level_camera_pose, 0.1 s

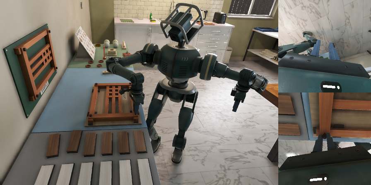R 10 641 886, 0 100 -1, -37 0 93, 15. L 579 581 862, 0 100 0, -48 0 -88, 28. Base. Camera 712, 2 50 86, 100 -5 0
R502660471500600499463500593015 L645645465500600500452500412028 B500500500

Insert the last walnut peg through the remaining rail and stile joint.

R502662471500600500463500593000
